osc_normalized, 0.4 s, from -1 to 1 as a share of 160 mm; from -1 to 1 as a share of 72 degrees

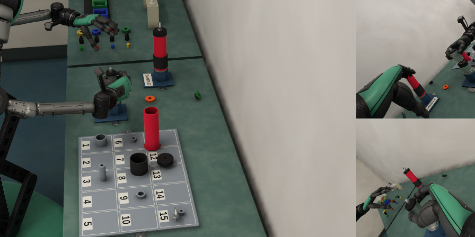R 309 -378 145, 49 84 -23, 86 -50 0, 29, tips 15 24 124, 23 68 125, 6 68 125, -10 43 56, -22 41 51. L 477 -207 159, 10 -71 -70, -9 70 -71, 96, tips 15 12 123, 21 -106 124, 4 -106 125, -12 -107 122, -28 -104 102. Base. Camera -990 -1535 1184, 68 46 -58, 56 -83 0

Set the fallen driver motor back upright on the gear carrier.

[-0.005, -0.007, -0.025, -0.005, 0.001, 0.000, 0.70, 0.000, 0.000, 0.000, 0.000, 0.000, 0.000, 0.000, 0.000, 0.000, 0.000, 0.000, 0.000, 0.000, 0.000, 0.000, 0.000, 0.000, 0.000, 0.000, 0.000, 0.000, -1.00, 0.000, 0.000, 0.000, 0.000, 0.000, 0.000, 0.000, 0.000, 0.000, 0.000, 0.000, 0.000, 0.000, 0.000, 0.000, 0.000, 0.000, 0.000]
